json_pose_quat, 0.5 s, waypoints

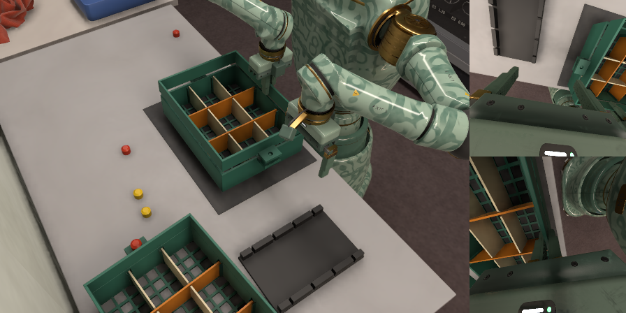R 325 33 103, 2 1 -100, -100 -8 -2, 6. L 420 340 208, 0 0 -100, 8 -100 0, 110. Base. Camera 833 782 935, -29 -55 -79, -88 47 0
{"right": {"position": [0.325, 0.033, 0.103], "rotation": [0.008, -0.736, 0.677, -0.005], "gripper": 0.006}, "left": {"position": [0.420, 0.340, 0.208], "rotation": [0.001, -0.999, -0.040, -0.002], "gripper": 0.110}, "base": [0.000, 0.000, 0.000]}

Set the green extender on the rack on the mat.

{"right": {"position": [0.326, 0.033, 0.093], "rotation": [0.010, -0.737, 0.676, -0.009], "gripper": 0.000}, "left": {"position": [0.420, 0.340, 0.209]}}
